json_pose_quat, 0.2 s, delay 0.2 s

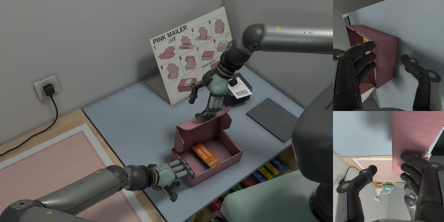R 595 -41 246, 2 49 -87, -97 -19 -12, 46, tips 0 -32 145, 23 30 147, 0 32 147, -23 32 147. L 465 61 54, 14 -75 -64, -9 64 -76, 48, tips 0 33 145, 23 -33 146, 0 -32 146, -23 -32 147. Base. Camera -78 323 1059, 63 -24 -74, -35 -94 0
{"right": {"position": [0.595, -0.041, 0.246], "rotation": [0.202, -0.755, 0.605, 0.150], "gripper": 0.046, "thumb": [0.000, -0.032, 0.145], "index": [0.023, 0.030, 0.147], "middle": [0.000, 0.032, 0.147], "ring": [-0.023, 0.032, 0.147]}, "left": {"position": [0.465, 0.061, 0.054], "rotation": [0.043, -0.071, 0.904, -0.419], "gripper": 0.048, "thumb": [0.000, 0.033, 0.145], "index": [0.023, -0.033, 0.146], "middle": [0.000, -0.032, 0.146], "ring": [-0.023, -0.032, 0.147]}, "base": [0.000, 0.000, 0.000]}

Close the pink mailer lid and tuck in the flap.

{"right": {"position": [0.574, -0.036, 0.203], "rotation": [0.089, -0.734, 0.632, 0.232], "gripper": 0.037, "thumb": [0.000, -0.030, 0.145], "index": [0.023, 0.028, 0.146], "middle": [0.000, 0.028, 0.146], "ring": [-0.023, 0.028, 0.146]}, "left": {"position": [0.463, 0.064, 0.034], "rotation": [0.039, -0.077, 0.916, -0.391], "gripper": 0.032, "thumb": [0.000, 0.034, 0.145], "index": [0.023, -0.008, 0.140], "middle": [0.000, -0.017, 0.144], "ring": [-0.023, -0.027, 0.146]}}
